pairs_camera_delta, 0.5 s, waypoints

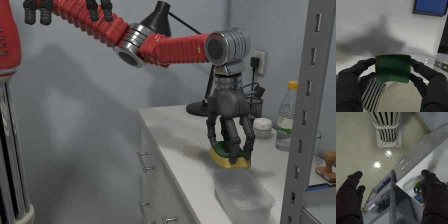R -169 -171 560, 0 95 31, 51 -27 82, 126, tips 18 -74 147, 18 74 147, -18 74 147, -18 -74 147. L 144 84 739, 9 93 35, 32 30 -90, 73, tips 18 45 147, 18 -44 147, -18 -45 147, -18 45 147. Camera 424, 0 -95 -31

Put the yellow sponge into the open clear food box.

R: position x=+0 y=+0 z=+0 | L: position x=+11 y=+23 z=-72 rotation rx=-0.2 ry=+5.5 rz=+1.2 grip=-15 thumb thumb_x=+0 thumb_y=-3 thumb_z=+0 index index_x=+0 index_y=+4 index_z=+0 middle middle_x=+0 middle_y=+5 middle_z=+0 ring ring_x=+0 ring_y=-5 ring_z=+0
